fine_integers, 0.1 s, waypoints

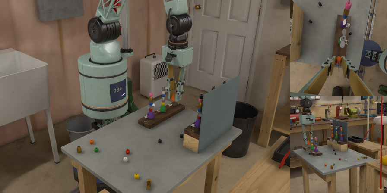R 560 -16 84, -1 0 -100, -100 -1 1, 28. Camera 1332 -1043 682, -62 66 -43, 73 69 1
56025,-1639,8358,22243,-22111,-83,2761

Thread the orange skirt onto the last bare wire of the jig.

56023,-1676,5782,22184,-22256,51,2550
